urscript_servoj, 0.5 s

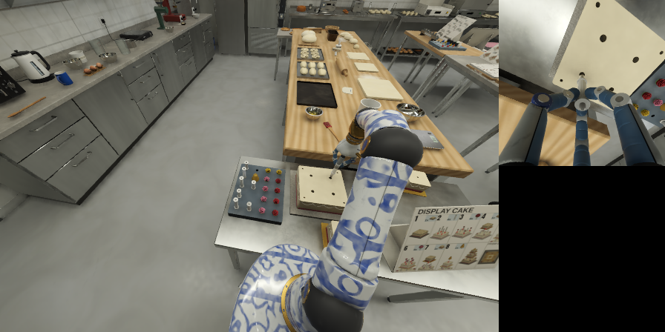R joints 15 44 0 72 1 64 -106, 607 -147 197, 0 1 -100, 0 100 1, 10, tips 0 -12 146, 12 7 146, -12 7 146. Torso joints 580. Base. Camera 16 165 800, 64 12 -76, 18 -98 0
servoj([0.2608, 0.7670, -0.0061, 1.2546, 0.0110, 1.1216, -1.8451])
rq_move(236)
set_thumb([0.000, -0.012, 0.146])
set_index([0.012, 0.007, 0.146])
set_middle([-0.012, 0.007, 0.146])
set_torso([0.580])
set_base([0.000, 0.000, 0.0000])

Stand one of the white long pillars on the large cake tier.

servoj([0.2641, 0.7958, -0.0030, 1.2841, 0.0096, 1.0632, -1.8471])
rq_move(255)
set_thumb([0.000, 0.004, 0.137])
set_index([-0.010, -0.007, 0.131])
set_middle([0.011, -0.005, 0.131])
set_base([0.000, 0.000, 0.0001])
